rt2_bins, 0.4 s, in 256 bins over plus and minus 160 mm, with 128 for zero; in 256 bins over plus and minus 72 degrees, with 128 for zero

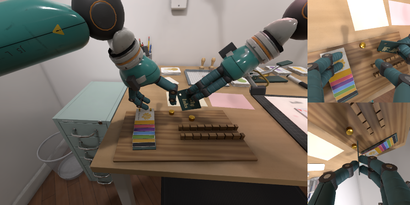R 497 -118 107, 23 62 -75, -84 52 17, 0, tips 0 -8 146, 12 7 147, -12 7 146. L 493 -19 80, 27 -40 -87, -33 -89 31, 65, tips 0 42 146, 12 -40 147, -12 -40 147. Base. Head -1 35. Camera 195 -2 286, 82 -1 -57, -2 -100 0

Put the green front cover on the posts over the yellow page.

0 146 136 130 153 162 90 255 128 128 128 128 128 128 128 128 128 133 104 140 103 99 112 124 128 128 128 128 128 128 128 128 128 128 128 128 128 128
